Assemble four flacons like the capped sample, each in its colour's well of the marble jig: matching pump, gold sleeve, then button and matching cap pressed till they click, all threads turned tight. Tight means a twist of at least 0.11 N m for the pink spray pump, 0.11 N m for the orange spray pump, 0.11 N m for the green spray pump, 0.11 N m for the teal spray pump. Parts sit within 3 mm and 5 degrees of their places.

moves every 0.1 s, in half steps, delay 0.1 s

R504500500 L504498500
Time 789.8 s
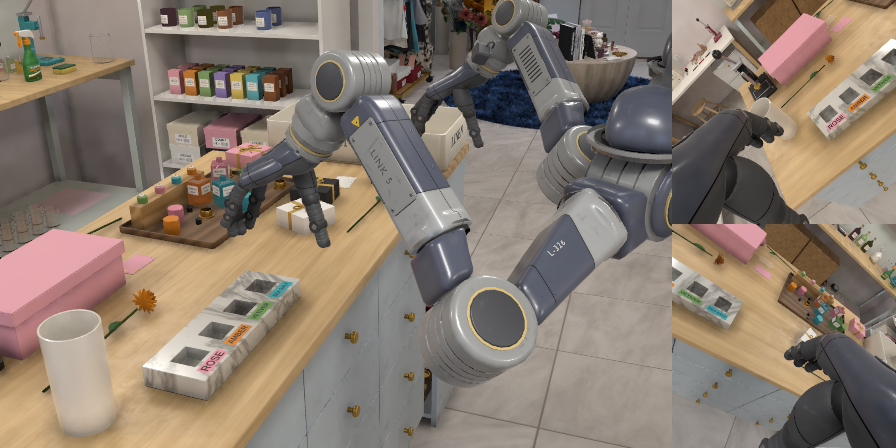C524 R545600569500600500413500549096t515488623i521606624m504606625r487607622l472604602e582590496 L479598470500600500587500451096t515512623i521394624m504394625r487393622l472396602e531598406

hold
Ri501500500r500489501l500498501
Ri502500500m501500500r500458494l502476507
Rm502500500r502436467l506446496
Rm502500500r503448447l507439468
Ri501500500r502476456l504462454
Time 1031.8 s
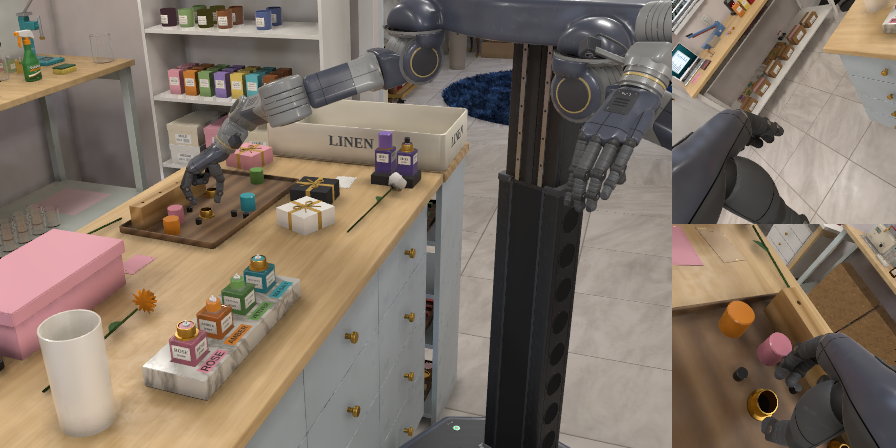C524 R413671681498600500401498490041t515519625i524574625m506575625r490540566l479539559e471596623 L587596493500600500575500566096t515512623i521394624m504394625r487393622l472396602e660599523

R502530502
R502518502
hold
hold
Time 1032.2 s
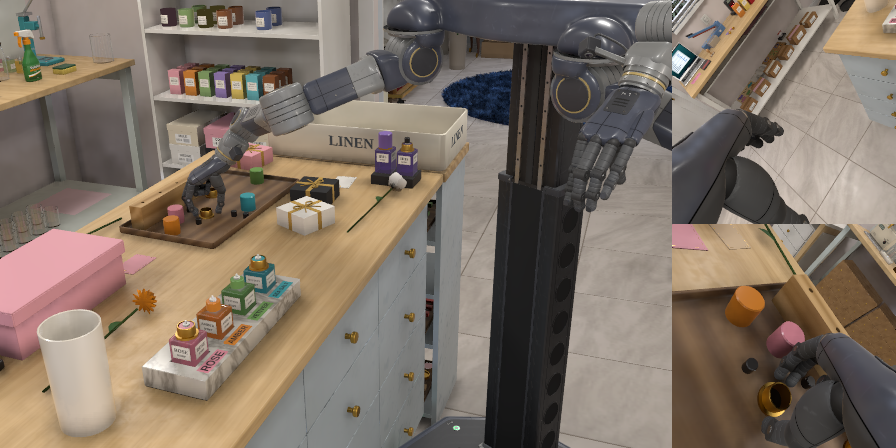C524 R413678682498600500401498490041t515519625i524574625m506575625r490540566l479539559e472600624 L587596493500600500575500566096t515512623i521394624m504394625r487393622l472396602e660599523

hold
hold
R500498498
hold
hold
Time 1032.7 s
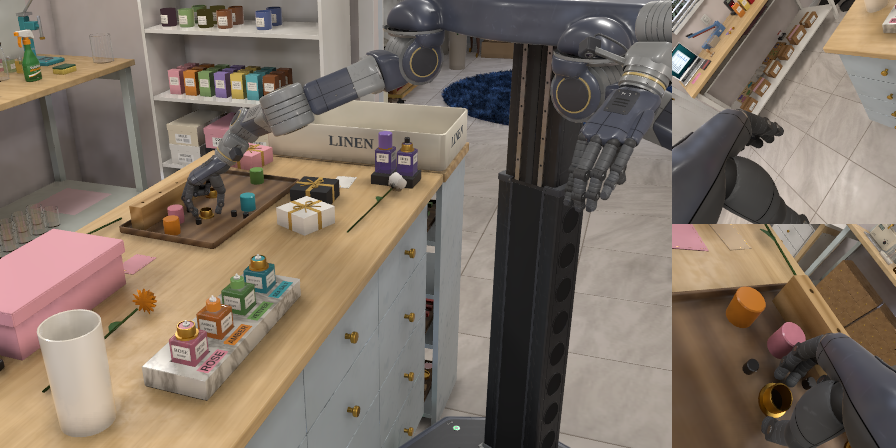C524 R413677681498600500401498490041t515519625i524574625m506575625r490540566l479539559e472600624 L587596493500600500575500566096t515512623i521394624m504394625r487393622l472396602e660599523

R502500500
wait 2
Rt500506500i500496501m501495500
hold
Ri500496500m500495500
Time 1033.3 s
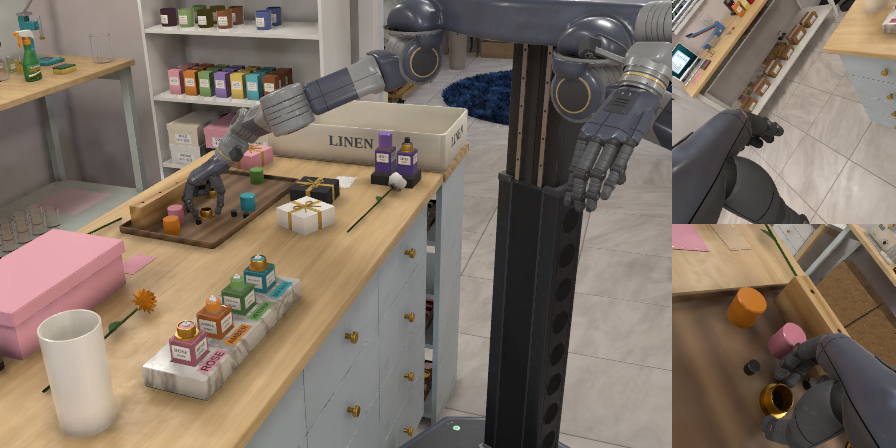C524 R413678681498600500401498490036t515521625i524572626m506572626r490540566l479539559e472600624 L587596493500600500575500566096t515512623i521394624m504394625r487393622l472396602e660599523

Rt500505500i500493500m500495500
Rt500505500m500495500
Rt500505500i500494500m500495500
Rt500500499i500493500m500499500
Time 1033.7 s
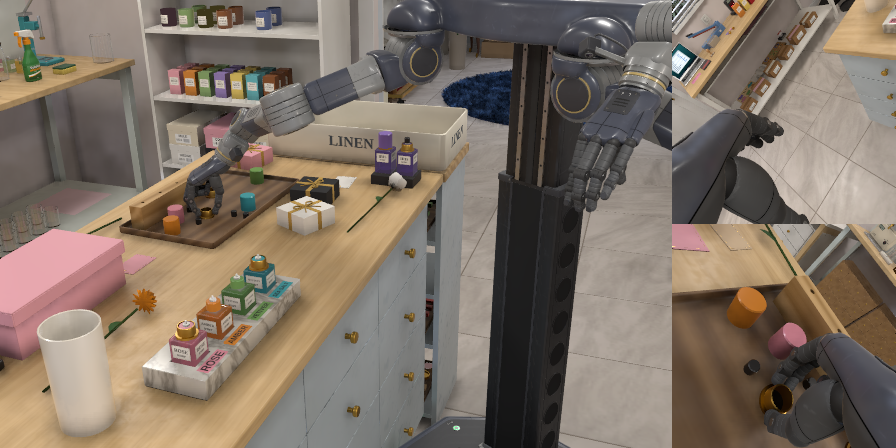C524 R413678681498600500401498490025t515526625i524566626m507567626r490540566l479539559e472600624 L587596493500600500575500566096t515512623i521394624m504394625r487393622l472396602e660599523

Rt500505499i499497499m500497499
Rt501511497i499496498m500495498r500501498l500501498
Rt501514497r500500497l501500497
R502480500t501512497i499496499r500500497l501500497e496482498
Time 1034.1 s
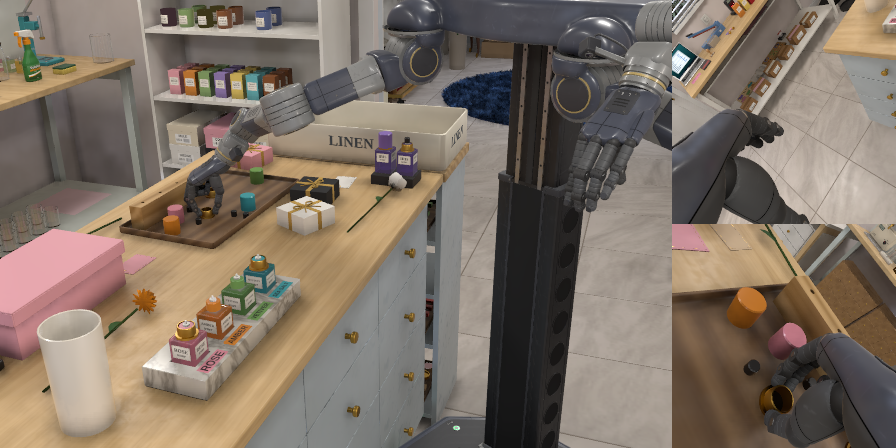C524 R413678681498600500401498490023t515526624i524564625m507566626r490540565l479539558e472600624 L587596493500600500575500566096t515512623i521394624m504394625r487393622l472396602e660599523

R502448498i499495499m499495498r500500497l501501497
R502416488r500500497l501501498
R507392470500496500500m500494498r500500497l500500498e509440462
R513390444500494500500r500500497l500500498e521434446
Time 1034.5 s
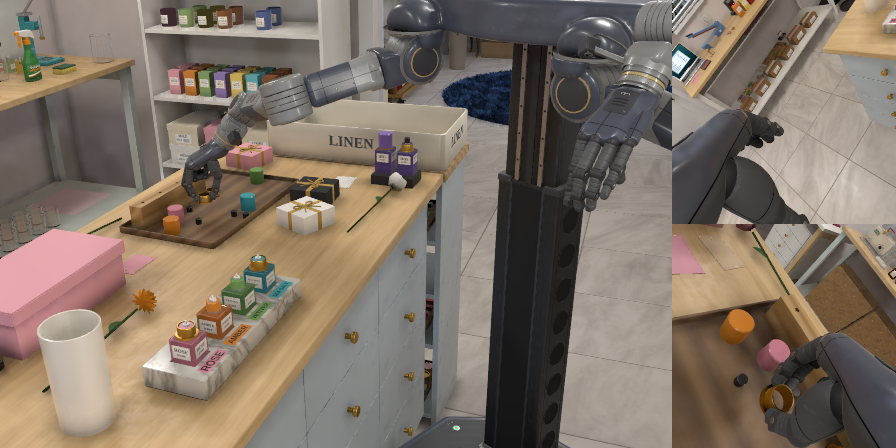C524 R414664679498600500401498489023t515527624i524564626m506566626r490540561l479540555e472594621 L587596493500600500575500566096t515512623i521394624m504394625r487393622l472396602e660599523

R518404418498492500500t501513497i499493498m500493497l500500498e537442431
R522428396500486498500t501514496r500501497l500501498e552454423 Le498498498
R524454382500482498500t501515496i499492498m500492497l500501498e564470421
R524476374500480500500e571480425
